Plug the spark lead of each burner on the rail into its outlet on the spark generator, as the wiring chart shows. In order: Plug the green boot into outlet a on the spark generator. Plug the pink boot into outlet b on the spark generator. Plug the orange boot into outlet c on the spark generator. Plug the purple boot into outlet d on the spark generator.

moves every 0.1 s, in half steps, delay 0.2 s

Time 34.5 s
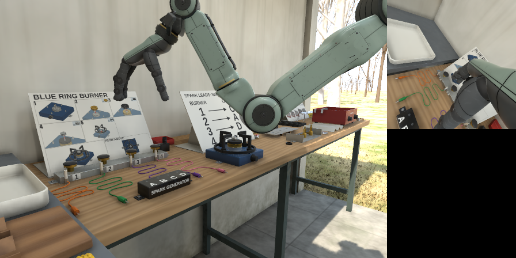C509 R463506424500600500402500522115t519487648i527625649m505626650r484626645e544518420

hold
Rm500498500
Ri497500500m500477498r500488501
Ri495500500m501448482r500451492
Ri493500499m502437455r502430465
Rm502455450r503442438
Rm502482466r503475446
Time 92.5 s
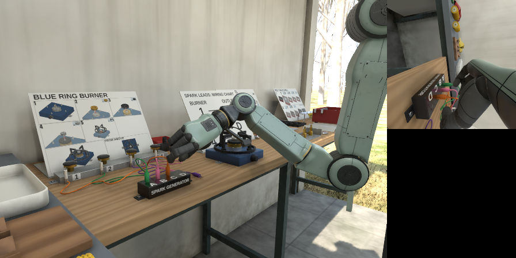C509 R487553425431570518458482411037t519516639i520593636m507552589r487549579e606559422

R531496531479514470500t501501498i500501501
R530498533479514470500
R528502537478514471500
R528506537478512471500
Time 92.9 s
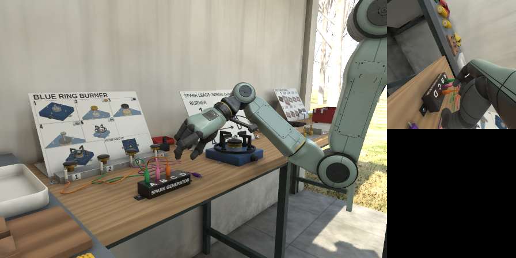C509 R495552430449586511445478420039t519517640i520596641m508552589r487549580e601558425

R526508537480512471500
R523510534480514471500
R518514533479514470500
R517518532479514470500
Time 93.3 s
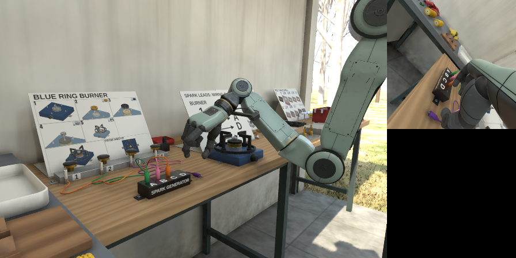C509 R502553438469595500432478430039t520516640i520597641m508552589r487549580e596557430

R513520531479514470500
R505522527479514473500
R499522521481514474500
R496522516483512477500
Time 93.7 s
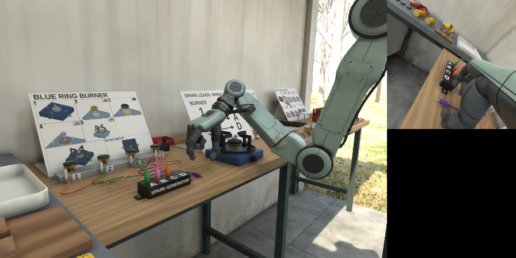C509 R507557444490598485421483441039t520516640i520597641m508552589r487549580e592555435

R498514509491506486500
hold
hold
R496514496500498489500
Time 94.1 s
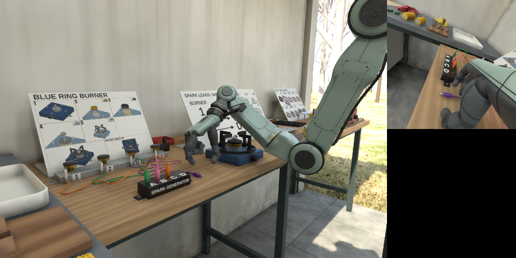C509 R507561447504596473414490450039t520516640i520597641m508552589r487549580e588553439

R491532492496498478500
R493536493496498480500
R497530497498498490500
R500520500
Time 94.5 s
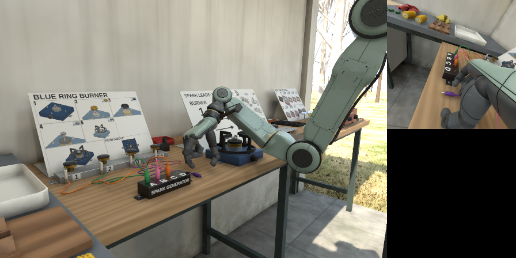C509 R507565446513595471414496449039t520516640i520596641m508552589r487549580e586553439

R501514501500500500500
R503510503
R505504507
R509504511t499499500
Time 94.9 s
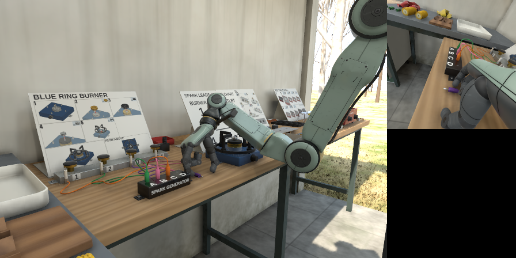C509 R507570446518594470414500448039t520516640i520596641m508552589r487549580e585552439

R512502511
R506502505t498497500
R497502497
Rt498497501i500499500
